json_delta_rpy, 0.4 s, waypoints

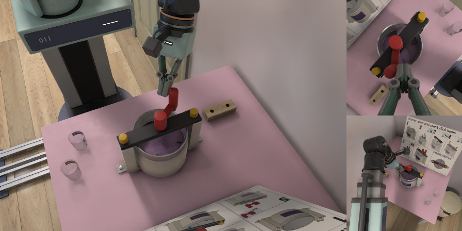R 554 156 1025, 28 -28 -92, -74 -68 -1, 0. Camera 892 12 1479, -49 24 -84, 41 91 3

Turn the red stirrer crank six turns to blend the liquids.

{"arm": {"position": {"x": 88.7, "y": 15.3, "z": -0.3}, "rotation": {"roll": 0.3, "pitch": 0.2, "yaw": 0.1}}}
